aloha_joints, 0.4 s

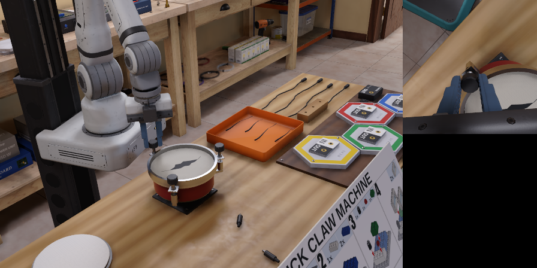R joints 34 1 139 0 40 -156, 317 -172 124, 0 0 -100, 85 53 0, 24. Torso joints 419. Base. Camera 823 -1017 673, -35 80 -48, 93 37 -5
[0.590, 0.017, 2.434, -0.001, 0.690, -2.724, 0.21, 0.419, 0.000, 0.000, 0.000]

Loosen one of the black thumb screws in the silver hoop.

[0.587, 0.018, 2.433, -0.005, 0.691, -2.925, 0.31, 0.419, 0.000, 0.000, 0.000]
